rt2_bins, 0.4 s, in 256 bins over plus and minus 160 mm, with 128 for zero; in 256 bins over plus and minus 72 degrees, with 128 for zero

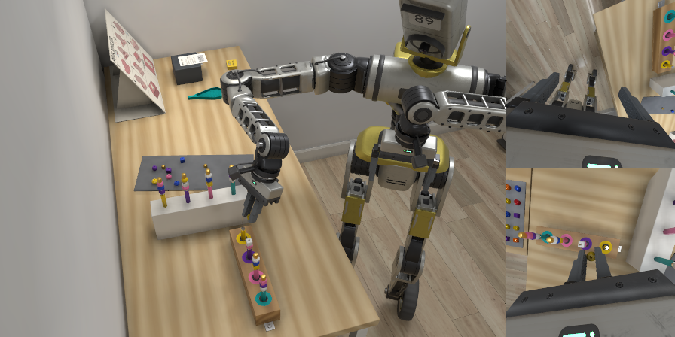R 469 -372 187, 30 -22 -93, -60 -80 0, 17. L 402 -33 340, 0 0 -100, 0 -100 0, 110. Base. Camera 1224 -125 1113, -69 -21 -69, -28 96 -2

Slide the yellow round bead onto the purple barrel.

0 152 132 121 128 128 128 229 128 128 128 128 128 128 0 128 128 128
